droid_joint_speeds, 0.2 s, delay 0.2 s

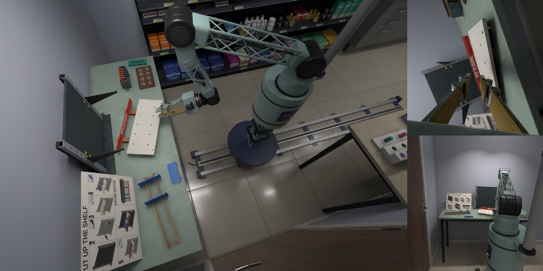R joints 103 69 136 -8 -100 114, -102 -780 108, -8 -96 -25, 48 19 -86, 30. Torso joints 263. Base. Camera 613 -739 1121, -43 15 -89, 29 96 2

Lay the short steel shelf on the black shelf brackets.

[-0.49, 0.17, 0.06, 0.81, -0.15, -0.29, 0.83, 0.000, 0.000, 0.000, 0.00]
